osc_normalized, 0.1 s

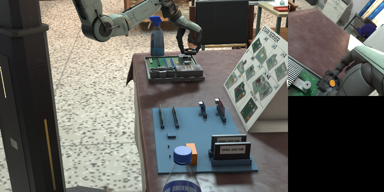R 658 -101 890, 1 -2 -100, 74 -67 2, 28, tips 25 23 149, 26 86 150, 8 54 76, -14 51 67. Base. Camera -669 -1157 1398, 64 66 -40, 71 -70 -2

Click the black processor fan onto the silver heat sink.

[0.090, 0.112, -0.023, 0.000, 0.000, 0.000, 0.78, 0.000, 0.000, 0.000, 0.000, 0.000, 0.000, 0.000, 0.000, 0.000, 0.000, 0.000, 0.000, 0.000, 0.000, 0.000]
